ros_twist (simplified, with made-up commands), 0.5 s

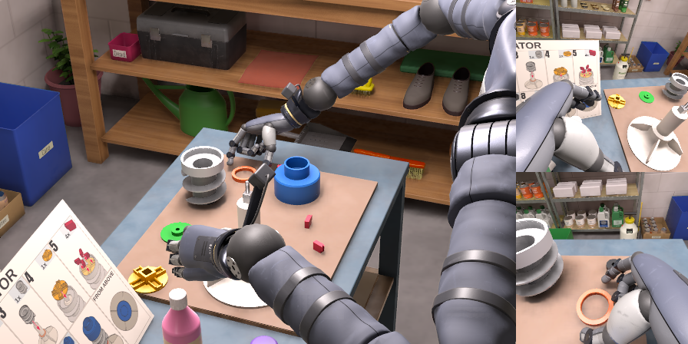R 628 -308 35, 14 63 -77, 97 -22 0, 45, tips 16 5 124, 15 88 125, 6 43 74, -10 40 66, -21 39 60. L 442 245 260, 4 -71 -71, -100 -5 0, 96, tips 15 12 123, 21 -106 124, 4 -106 125, -13 -107 122, -28 -104 102. Base. Camera 17 1151 1040, 31 -78 -54, -94 -35 -4

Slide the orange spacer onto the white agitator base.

right_twist: {linear: {x: 0.001, y: 0.005, z: -0.017}, angular: {x: 0.00, y: 0.00, z: 0.00}}
right_gripper: {position: 0.045}
right_thumb: {thumb_x: 0.000, thumb_y: 0.000, thumb_z: 0.000}
right_index: {index_x: 0.000, index_y: 0.000, index_z: 0.000}
right_middle: {middle_x: 0.000, middle_y: 0.000, middle_z: 0.000}
right_ring: {ring_x: 0.000, ring_y: 0.000, ring_z: 0.000}
right_little: {little_x: 0.000, little_y: 0.000, little_z: 0.000}
left_twist: {linear: {x: 0.001, y: 0.000, z: 0.002}, angular: {x: 0.00, y: 0.00, z: 0.00}}
left_gripper: {position: 0.096}
left_thumb: {thumb_x: 0.000, thumb_y: 0.000, thumb_z: 0.000}
left_index: {index_x: 0.000, index_y: 0.000, index_z: 0.000}
left_middle: {middle_x: 0.000, middle_y: 0.000, middle_z: 0.000}
left_ring: {ring_x: 0.000, ring_y: 0.000, ring_z: 0.000}
left_little: {little_x: 0.000, little_y: 0.000, little_z: 0.000}
cmd_vel: {linear: {x: 0.000, y: 0.000}, angular: {z: 0.000}}
